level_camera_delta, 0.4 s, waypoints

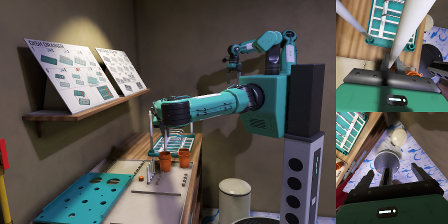R 443 122 1629, 0 100 0, 75 0 66, 110. L -26 387 1313, 9 88 47, 98 0 -20, 17. Base. Camera 546, -1 19 98, 100 4 0

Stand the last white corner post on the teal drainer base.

R500500500 L578483540529541489493 B500500500
